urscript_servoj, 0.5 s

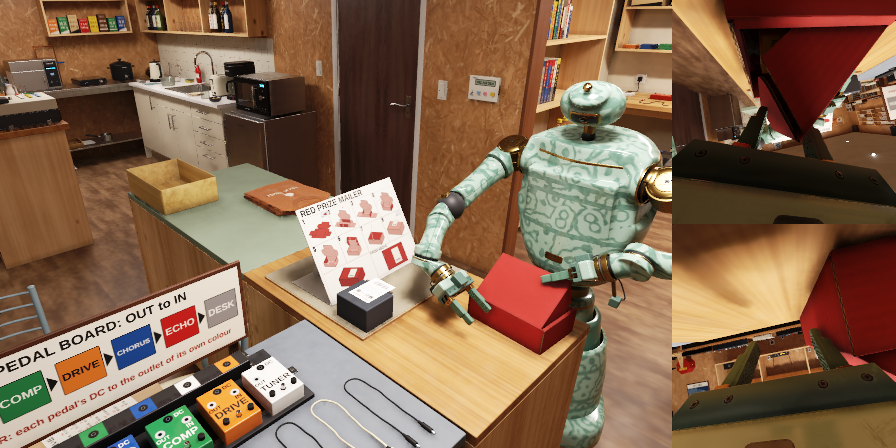R joints 72 10 -67 47 140 -73 119, 598 45 61, -7 87 -48, -100 -8 0, 70. L joints 50 69 -53 128 109 -43 133, 430 138 150, 27 -82 -51, 92 7 39, 46. Torso joints 288. Base. Camera 1517 671 814, -54 -74 -42, -80 60 -2
servoj([1.2527, 0.1784, -1.1777, 0.8162, 2.4411, -1.2708, 2.0687]) # right
rq_move(92) # right
servoj([0.8747, 1.1976, -0.9278, 2.2373, 1.8951, -0.7433, 2.3275]) # left
rq_move(149) # left
set_torso([0.288])
set_base([0.000, 0.000, 0.0000])

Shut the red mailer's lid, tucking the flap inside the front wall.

servoj([1.2528, 0.1778, -1.1774, 0.8148, 2.4414, -1.2713, 2.0682]) # right
servoj([0.7201, 1.2211, -0.9027, 2.2404, 1.8243, -0.5755, 2.0025]) # left
rq_move(151) # left
set_base([0.000, 0.000, 0.0003])
